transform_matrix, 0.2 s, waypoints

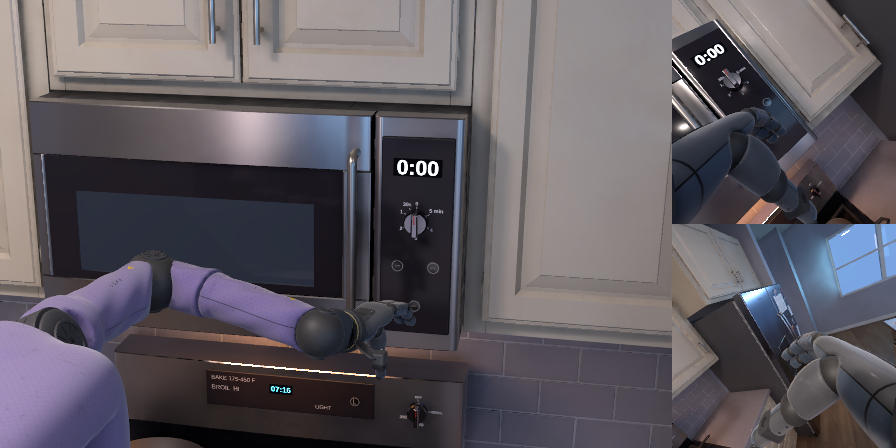R 402 -73 1553, 9 91 -40, 100 -9 2, 83, tips 17 -11 104, 26 92 107, 7 92 107. L 416 666 1428, 23 56 -80, -26 -76 -60, 83, tips 17 11 104, 26 -93 106, 7 -93 106. Camera 628 -852 2094, -19 94 -29, 98 20 0
right matrix: 0.020 0.996 0.086 0.402 0.402 -0.087 0.911 -0.073 0.915 0.016 -0.402 1.553; gripper: 0.083; thumb: 0.017 -0.011 0.104; index: 0.026 0.092 0.107; middle: 0.007 0.092 0.107
left matrix: 0.939 -0.257 0.231 0.416 -0.344 -0.757 0.555 0.666 0.032 -0.600 -0.799 1.428; gripper: 0.083; thumb: 0.017 0.011 0.104; index: 0.026 -0.093 0.106; middle: 0.007 -0.093 0.106

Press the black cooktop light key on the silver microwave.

right matrix: 0.019 0.996 0.087 0.403 0.401 -0.087 0.912 -0.074 0.916 0.017 -0.401 1.553
left matrix: 0.939 -0.254 0.231 0.394 -0.341 -0.762 0.551 0.621 0.036 -0.596 -0.802 1.428; index: 0.026 -0.092 0.107; middle: 0.007 -0.092 0.106
